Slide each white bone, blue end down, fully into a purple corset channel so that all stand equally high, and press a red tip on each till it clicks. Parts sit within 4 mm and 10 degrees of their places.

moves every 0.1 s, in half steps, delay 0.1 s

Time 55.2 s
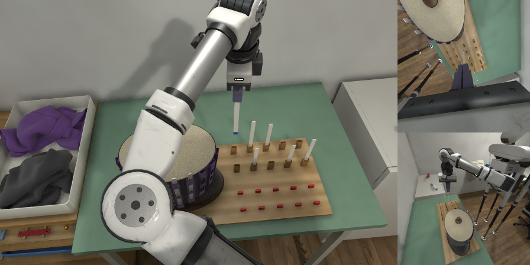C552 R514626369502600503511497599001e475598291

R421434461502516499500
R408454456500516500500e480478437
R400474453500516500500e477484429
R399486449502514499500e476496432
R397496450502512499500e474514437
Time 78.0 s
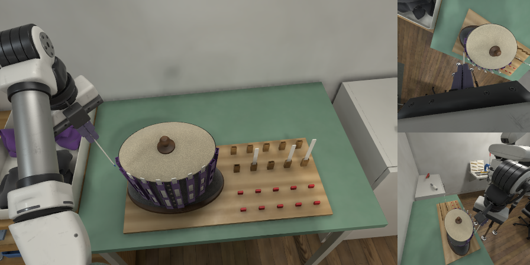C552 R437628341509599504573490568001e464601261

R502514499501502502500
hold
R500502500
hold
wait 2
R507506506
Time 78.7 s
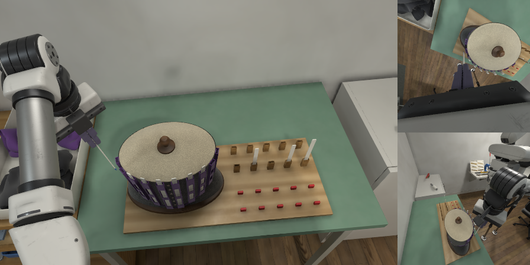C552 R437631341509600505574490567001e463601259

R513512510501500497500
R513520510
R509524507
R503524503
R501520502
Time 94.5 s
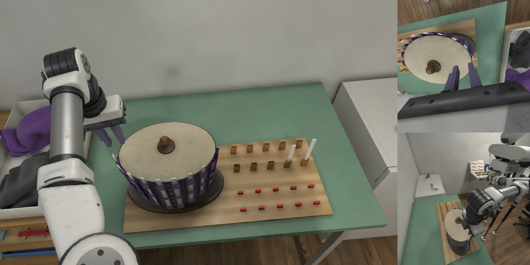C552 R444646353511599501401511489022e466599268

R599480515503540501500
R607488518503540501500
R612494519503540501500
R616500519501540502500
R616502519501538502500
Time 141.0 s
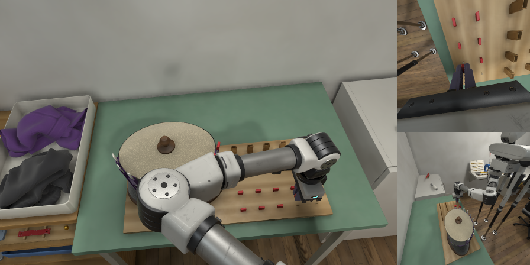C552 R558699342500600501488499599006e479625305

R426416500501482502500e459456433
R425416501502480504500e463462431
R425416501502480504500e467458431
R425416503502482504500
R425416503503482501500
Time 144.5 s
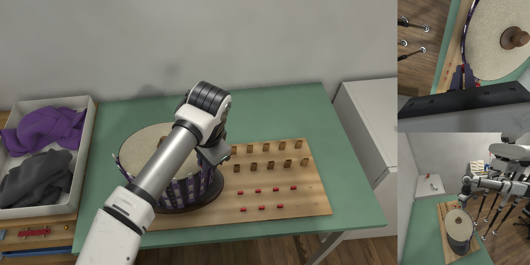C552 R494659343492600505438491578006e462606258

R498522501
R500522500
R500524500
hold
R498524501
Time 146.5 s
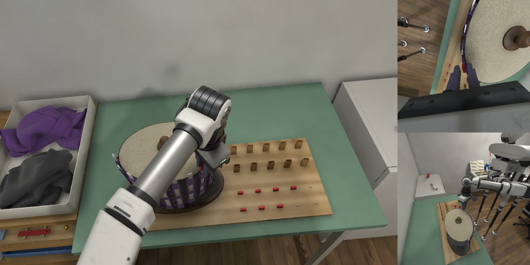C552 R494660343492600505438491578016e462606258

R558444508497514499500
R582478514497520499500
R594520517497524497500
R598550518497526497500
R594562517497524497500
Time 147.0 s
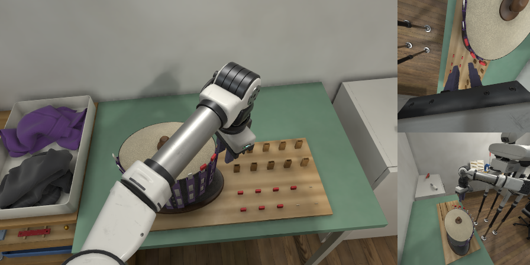C552 R510651345494600504449493586022e465601267

R591570516497522497500
R587574516498522496500
R584576515498522496500
R582576514498520496500
R580578515497520497500
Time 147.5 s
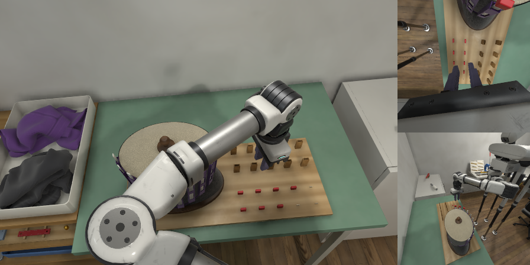C552 R533669350497600503468496595022e469608287

R580578515499520498500e537550573
R580578515499520498500e540548570
R579578513498520496500e543548567
R570582512498518496500e544548558
R557582511499516498500e540548548
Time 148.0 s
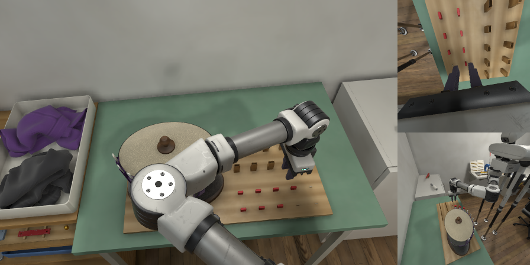C552 R554690354499600501485499599022e479620305

R534570508
R514552503
R502532499
R500516500
hold
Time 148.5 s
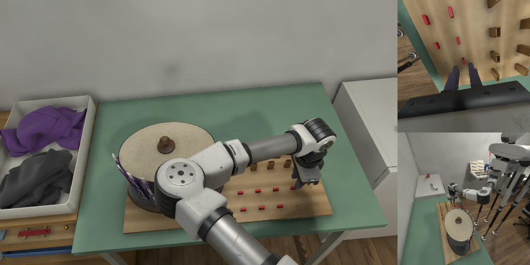C552 R562706356500600500492500600022e485629313

R500502500
hold
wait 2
R500510500
R499522498
R499532498
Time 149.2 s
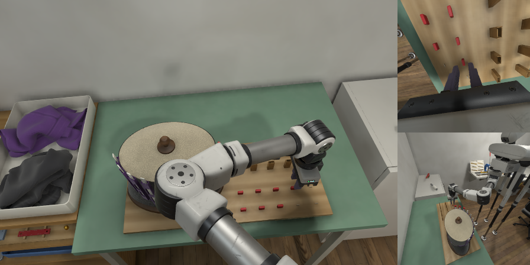C552 R562708356500600500492500600022e485629313

R498534501
R498530501
R500524500
hold
hold
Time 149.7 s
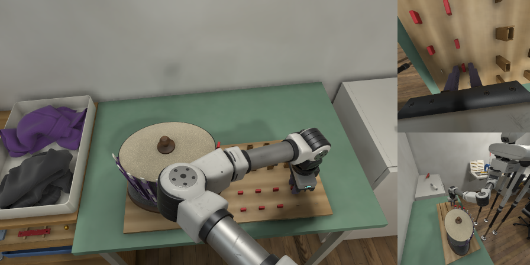C552 R561715355500600500492500600022e486633313

R500500500
R500500500500502500478
R500502500
hold
hold
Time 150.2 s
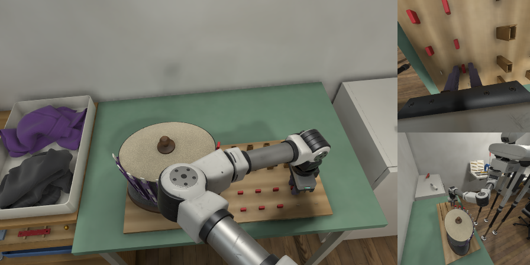C552 R561716355500600500492500600015e486634313

hold
hold
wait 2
R500478500
R497452499
R481426497500496500500
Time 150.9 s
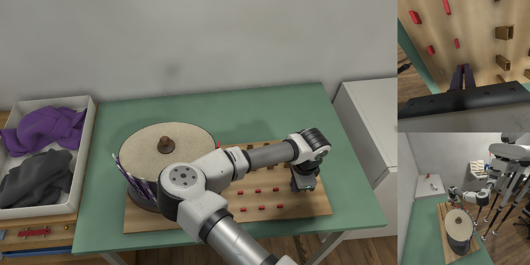C552 R561713355500600500492500600006e486633313

R465414493500494500500
R444412486500492500500e458452450
R432418483501492502500e450458438
R426422483501492502500
R424424484501490502500
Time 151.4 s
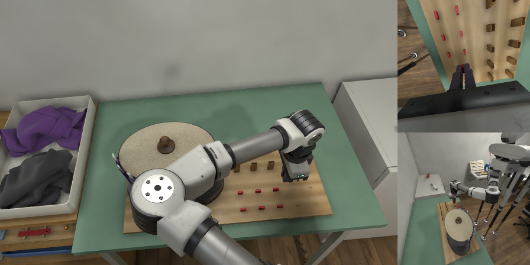C552 R549692352499600501487499599006e477621303

R425426481503490501500
R425424481503490501500
R426422483501490502500
R424424484501490502500
R424426484501490502500
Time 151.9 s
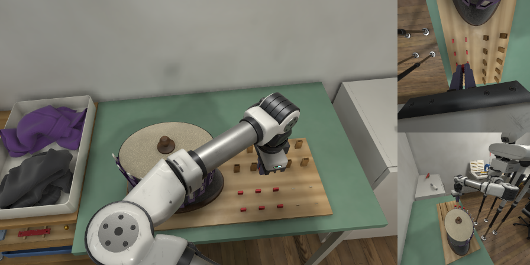C552 R530671348499600503478496597006e467610284

R421428481501490502500
R418430480502490504500
R414436481503490503500
R410442481503488501500
R406450478503488501500
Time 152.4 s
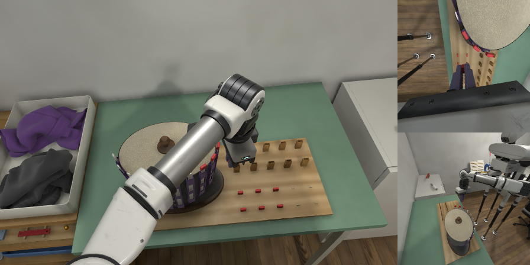C552 R509653342497600506470494595006e463603265

R406462478502488504500
R411478479502488504500
R434496486501492502500
R460512493
R484516498500498500500
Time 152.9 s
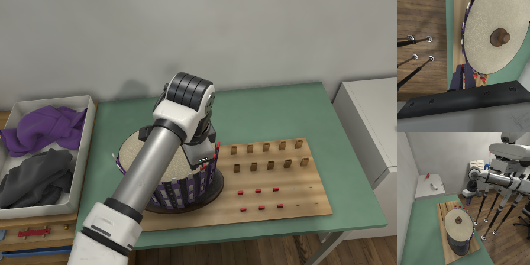C552 R488647337495600507461492592006e462603249

R496512500
hold
hold
R500500500
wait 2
R499516503
R497532503
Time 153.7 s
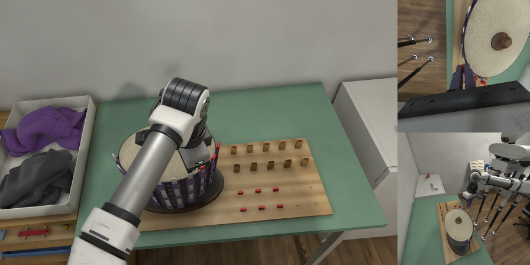C552 R487649337495600507460492591006e462604248

R498542505
R499540503
R499532503
R498522501
R498520501
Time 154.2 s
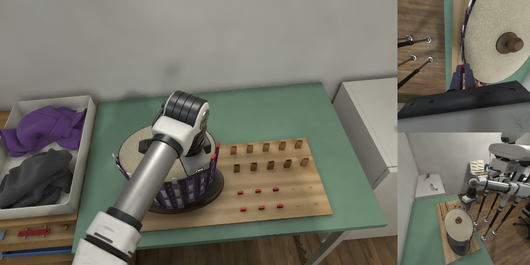C552 R486658338495600507460492591006e461608249

R500522500
R501522502
R499524503
hold
hold
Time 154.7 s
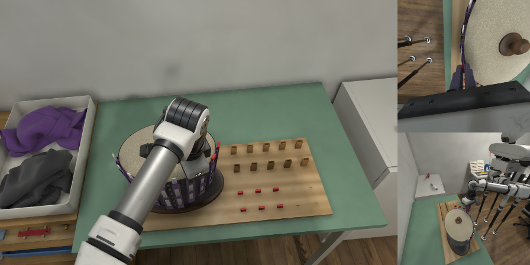C552 R486661338495600507460491591006e460610249

R501514502
R500506500499500498510
R500502500
R501500502500500500500
hold
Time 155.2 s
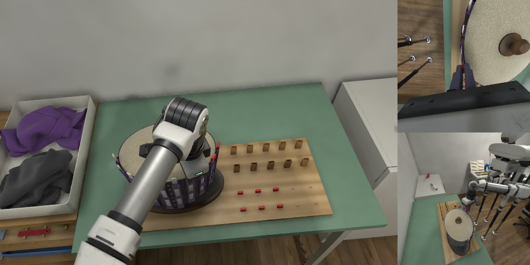C552 R486661338495600507460491591006e460610248

hold
hold
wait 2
R502476499500500500506
R507454497
R533438497497504499500
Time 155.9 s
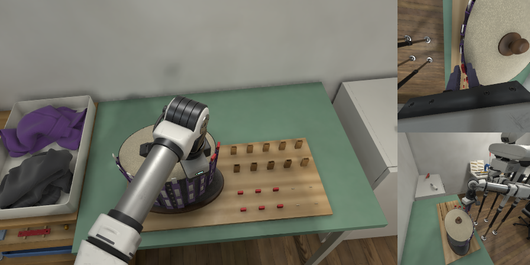C552 R486659338495600507460491591016e461609249

R560440499497510499500
R588468503497514499500
R603502503496516500500
R606530506495516498500
R601544503497516497500
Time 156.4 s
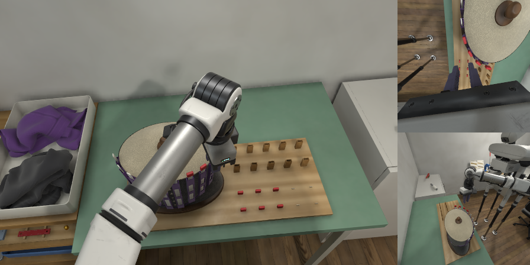C552 R503649338496600506469493595022e463602256

R594558502497514497500
R588568503497512497500
R580578504497512497500
R572584502498512496500
R567588500499510498500e511546563
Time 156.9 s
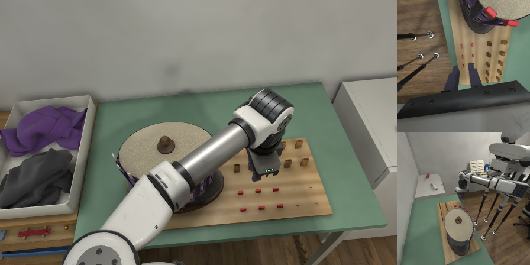C552 R527665340498600502480497598022e465606274

R564590502499510498500
R562592502497510499500
R557594502497508499500
R550594501498508496500
R541592500
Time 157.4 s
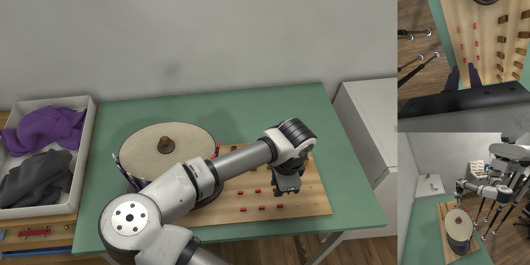C552 R543689340499600500489500599022e470617291

R524574501499504498500
R511554500
R503530501
R500516500
hold
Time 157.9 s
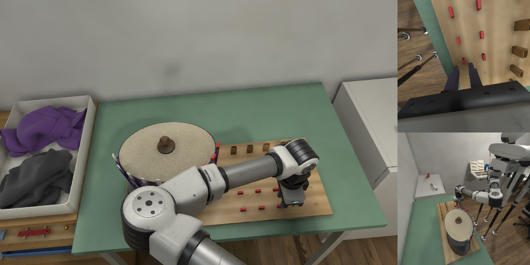C552 R549706341500600499492501600022e473627297

hold
hold
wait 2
R500512500
R500522500
R500532500
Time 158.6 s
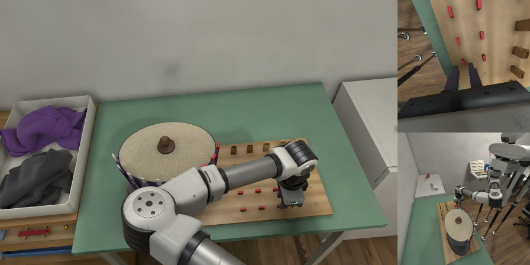C552 R549708341500600500492500600022e473627297

R500534500
R500530500
R500522500
R500512500
hold
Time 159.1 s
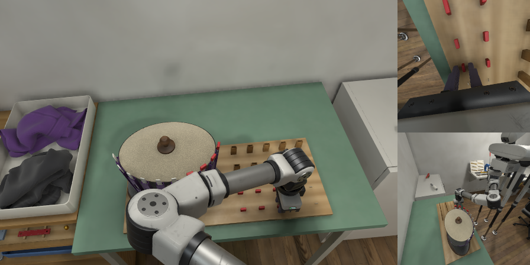C552 R549715341500600499492501600022e473631298

hold
R500500500502500499478
hold
R500502500
hold
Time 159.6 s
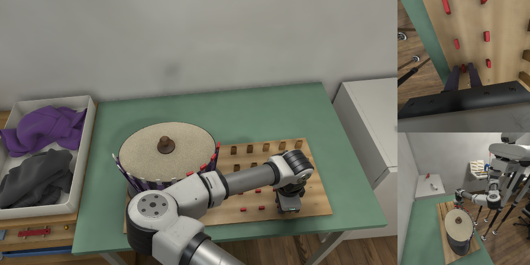C552 R549716341500600500492500600022e473632298

hold
hold
hold
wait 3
R500478500
R496452500
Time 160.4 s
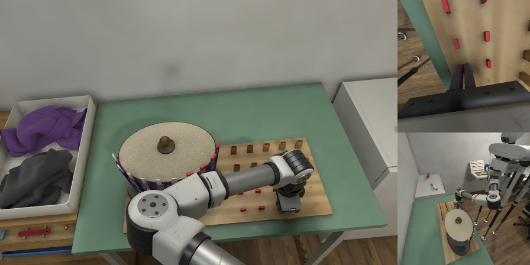C552 R549716341500600500492500600006e473632298

R487424499501500502500e488462481
R473408498
R459402495500498500500
R448402496500498500500
R441408494501498502500
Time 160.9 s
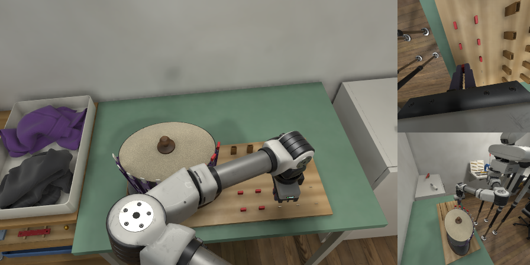C552 R543694340500600501491499600006e470621291

R442408496501498502500
R442408496501496502500
R440408497
R435412495500496500500
R430416494503496501500
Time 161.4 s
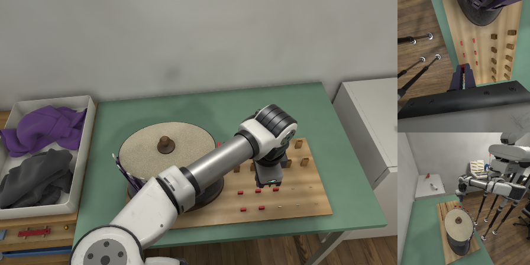C552 R527670339499600502489498599006e465609275

R424424495
R417430493503498501500
R408440493503496501500
R402450493503494501500
R399462492
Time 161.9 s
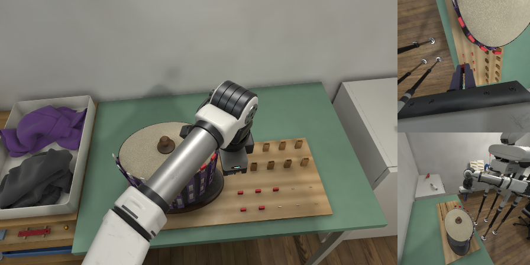C552 R506652336499600505486495599006e463604257

R397472493503496501500
R397482493503496503500
R404492492503496503500
R429504495
R456514499501498502500
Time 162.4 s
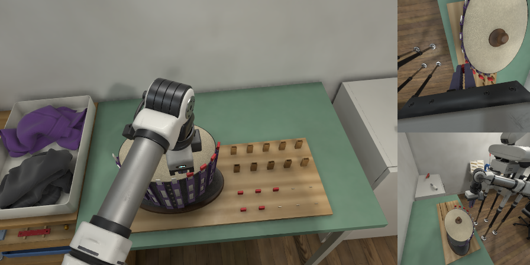C552 R481646334498600508483492598006e462606244

R480516500
R494510500
R500504500
hold
hold
hold
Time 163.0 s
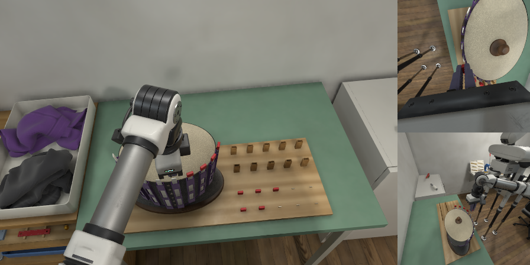C552 R477649334497600508482492598006e461608242

hold
R501522502
R499538503
R500544504
R500538504501500497500
R499532503
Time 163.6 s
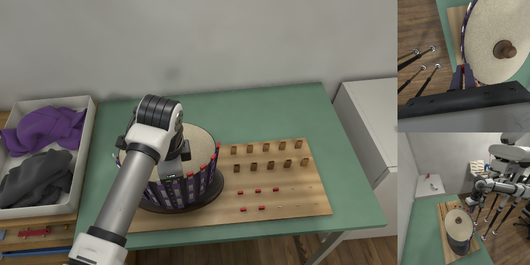C552 R477656334498600508482492598006e461611243

R498524501
R500522500
R501522502
R501522502
R499528503
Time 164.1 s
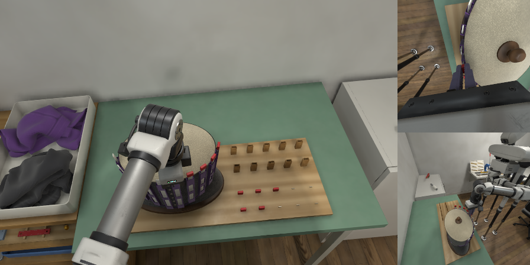C552 R476661335498600509482491598006e460614242

R501528502
hold
hold
R501518502
R501510502497500499510
R501508502
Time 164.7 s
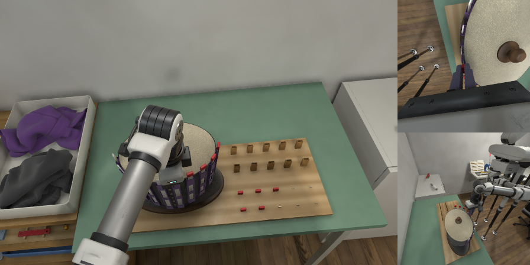C552 R476661335498600509482491598006e460614242

R500506500
hold
hold
hold
hold
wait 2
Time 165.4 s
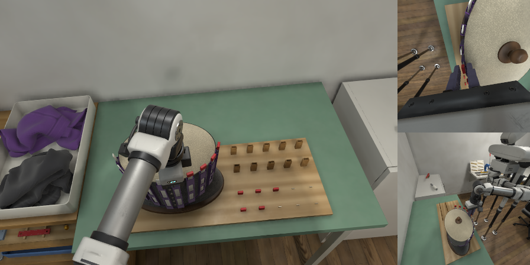C552 R476662335498600508482492598016e460614243

hold
R500498500
R500496500
R500496500
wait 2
R502478499500500500506
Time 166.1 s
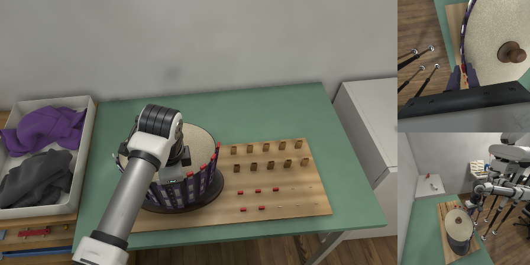C552 R476661335498600508482492598016e460614243

R508454499
R530438505
R557440513498502501500
R583464522
R598492527497502499500
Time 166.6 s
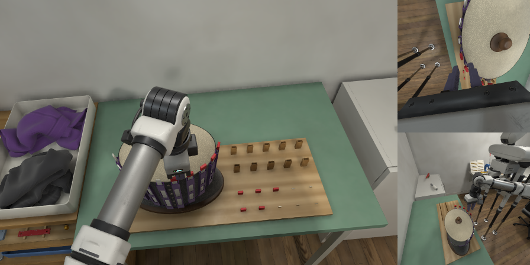C552 R482650336498600508483492598022e461608246

R602516527497504499500
R602528527497504499500
R600542526497504499500
R594550524497504499500
R587560522497504499500
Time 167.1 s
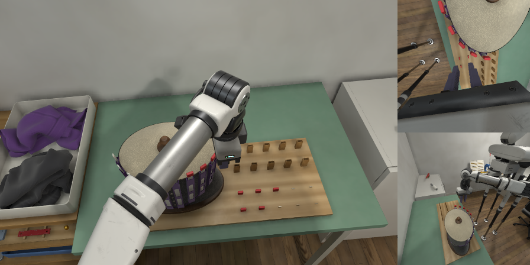C552 R508654343498600505485495599022e463604263

R583568522497504499500
R576576520497504499500
R571580520499504498500
R568584517499504498500
R565586516497504499500
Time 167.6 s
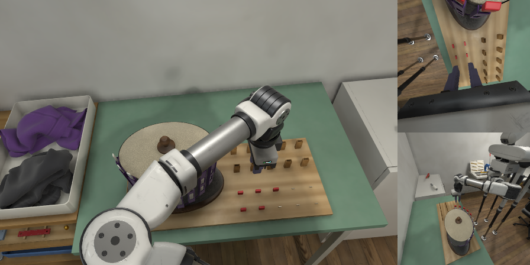C552 R529672349499600503489497599022e468609282

R563586517
R561586516499502498500
R551588513499502498500
R541586511499502498500
R525570507
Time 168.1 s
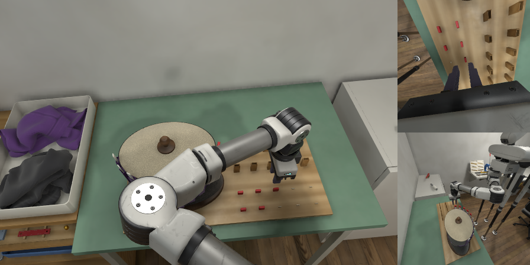C552 R545695353500600500491500600022e475620299

R510550502
R500528500
R499514498
hold
R500502500
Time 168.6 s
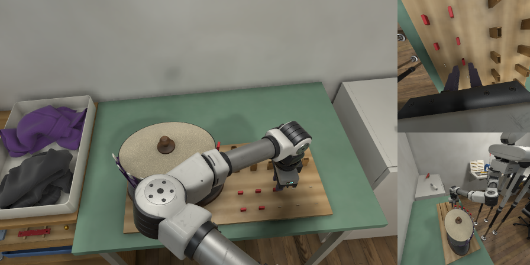C552 R548707354500600500492500600022e477626303

hold
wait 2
R500510500
R500522500
R500532500
R498534501
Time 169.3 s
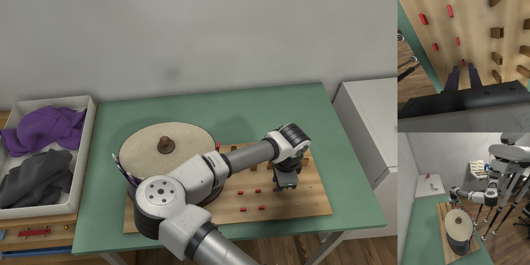C552 R548709354500600500492500600022e477628303

R500530500
R500524500
hold
hold
hold
